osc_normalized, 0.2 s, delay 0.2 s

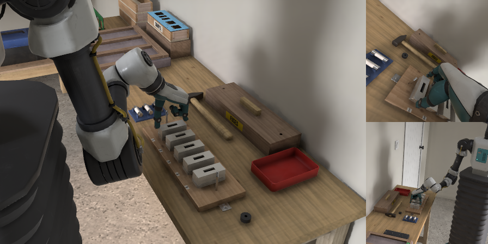R 376 -395 870, 0 0 -100, 35 -94 0, 49, tips 15 2 126, 15 90 128, 6 43 72, -10 40 65, -21 39 59. Base. Camera -591 -311 1504, 83 -10 -55, -11 -99 1

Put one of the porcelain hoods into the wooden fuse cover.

[-0.003, 0.003, -0.029, -0.005, 0.006, -0.014, 0.31, 0.004, 0.000, 0.005, 0.004, 0.004, 0.000, 0.000, 0.000, -0.008, 0.000, 0.000, -0.008, 0.000, 0.000, 0.000, 0.000, 0.000, 0.000]
